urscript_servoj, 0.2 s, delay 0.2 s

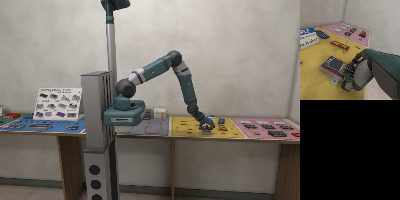R joints -28 56 106 -25 38, 569 312 876, 0 42 -91, 100 -2 0, 19, tips 16 22 107, 18 69 108, 6 44 68. Torso joints 743. Base. Camera 303 -1067 1405, -10 97 -22, 100 10 -1
servoj([-0.4947, 0.9772, 1.8474, -0.4405, 0.6588])
rq_move(204)
set_thumb([0.016, 0.022, 0.107])
set_index([0.018, 0.069, 0.108])
set_middle([0.006, 0.044, 0.068])
set_torso([0.743])
set_base([0.000, 0.000, 0.0000])

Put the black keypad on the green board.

rq_move(244)
set_thumb([0.016, 0.023, 0.106])
set_index([0.018, 0.064, 0.106])
set_middle([0.006, 0.045, 0.065])
set_base([0.000, 0.000, 0.0005])
